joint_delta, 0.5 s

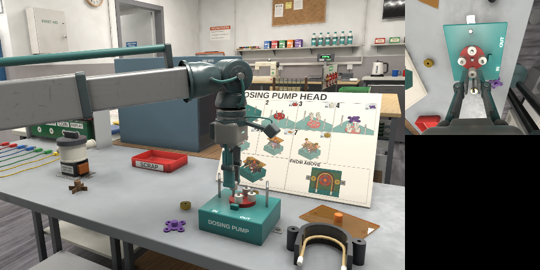R joints -53 94 161 165 0 -94 50, 518 628 981, 0 0 -100, 6 -100 0, 16. Torso joints 662. Base. Camera 838 27 1241, -54 81 -23, 84 54 -3

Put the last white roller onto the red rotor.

R500489499499500511500484 B500500500
